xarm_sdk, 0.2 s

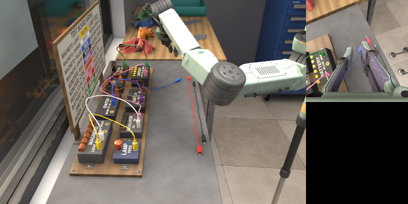R 665 -254 173, -19 -57 -80, -92 39 -7, 18. Base. Camera 697 854 594, 5 -85 -52, -100 -4 -2
arm.set_servo_cartesian([664.9, -254.4, 172.8, -175.3, -36.8, -115.8])
arm.set_gripper_position(127)
base.move(0.0, 0.0, 0.0)

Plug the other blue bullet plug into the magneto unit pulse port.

arm.set_servo_cartesian([655.3, -273.2, 138.8, -177.4, -35.0, -123.5])
